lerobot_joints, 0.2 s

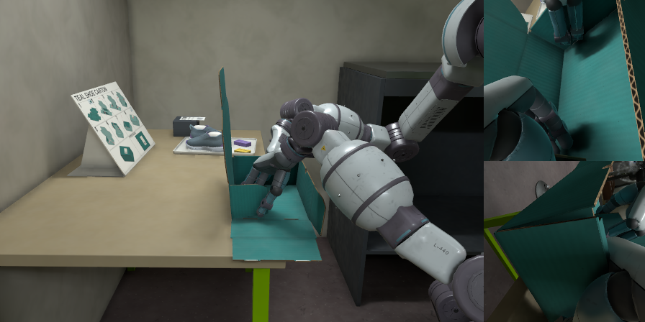R joints 39 37 -15 115 60 -64 -81, 689 -206 808, 66 -1 -75, -5 100 -6, 3, tips 21 46 153, 30 69 152, 7 69 153. L joints 49 19 -34 118 18 -81 -18, 670 30 813, 32 24 -92, -60 80 0, 17, tips 21 -39 154, 29 -77 153, 6 -75 155. Torso joints 434. Base. Camera 636 969 1217, 8 -95 -29, -100 -8 1
{"right_j1.pos": 38.8, "right_j2.pos": 37.4, "right_j3.pos": -15.1, "right_j4.pos": 114.7, "right_j5.pos": 60.4, "right_j6.pos": -63.6, "right_j7.pos": -81.1, "right_grip.pos": 3, "right_thumb_x.pos": 21.3, "right_thumb_y.pos": 45.5, "right_thumb_z.pos": 152.7, "right_index_x.pos": 30.1, "right_index_y.pos": 69.1, "right_index_z.pos": 151.7, "right_middle_x.pos": 6.6, "right_middle_y.pos": 68.8, "right_middle_z.pos": 152.7, "left_j1.pos": 48.5, "left_j2.pos": 19.5, "left_j3.pos": -33.8, "left_j4.pos": 118.3, "left_j5.pos": 17.9, "left_j6.pos": -81.3, "left_j7.pos": -17.8, "left_grip.pos": 14, "left_thumb_x.pos": 21.0, "left_thumb_y.pos": -38.7, "left_thumb_z.pos": 153.5, "left_index_x.pos": 28.9, "left_index_y.pos": -77.0, "left_index_z.pos": 153.1, "left_middle_x.pos": 5.7, "left_middle_y.pos": -74.9, "left_middle_z.pos": 154.6, "t1.pos": 433.5, "forward.pos": 0.0, "left.pos": 0.0, "turn_left.pos": 0.0}

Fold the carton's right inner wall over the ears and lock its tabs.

{"right_j1.pos": 38.3, "right_j2.pos": 37.2, "right_j3.pos": -15.0, "right_j4.pos": 113.6, "right_j5.pos": 61.8, "right_j6.pos": -62.4, "right_j7.pos": -83.2, "right_grip.pos": 0, "right_thumb_x.pos": 26.1, "right_thumb_y.pos": 80.5, "right_thumb_z.pos": 136.9, "right_index_x.pos": 29.5, "right_index_y.pos": 55.2, "right_index_z.pos": 145.9, "right_middle_x.pos": 6.8, "right_middle_y.pos": 59.0, "right_middle_z.pos": 148.8, "left_j1.pos": 48.7, "left_j2.pos": 19.4, "left_j3.pos": -32.8, "left_j4.pos": 118.2, "left_j5.pos": 22.5, "left_j6.pos": -82.3, "left_j7.pos": -18.5, "left_grip.pos": 30, "left_thumb_x.pos": 21.0, "left_thumb_y.pos": -29.0, "left_thumb_z.pos": 153.5, "left_index_x.pos": 29.4, "left_index_y.pos": -89.8, "left_index_z.pos": 154.2, "left_middle_x.pos": 5.7, "left_middle_y.pos": -86.6, "left_middle_z.pos": 154.7, "t1.pos": 433.3, "forward.pos": 0.1, "left.pos": 0.1, "turn_left.pos": 0.0}
